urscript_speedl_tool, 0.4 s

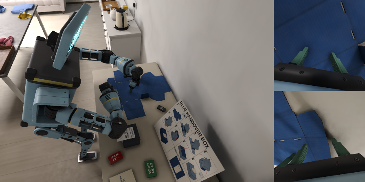R -149 972 748, 21 96 20, -93 26 -26, 76. L -11 981 890, -17 98 7, 40 0 92, 70. Base. Camera 997, 2 75 66, 100 -3 0

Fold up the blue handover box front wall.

speedl(in_tool([0.001, -0.019, 0.003, 0.00, 0.00, 0.00]), a=5) # right
rq_move(79) # right
speedl(in_tool([0.000, 0.000, 0.000, 0.00, 0.00, 0.00]), a=5) # left
rq_move(93) # left
set_base([0.000, 0.000, 0.000])
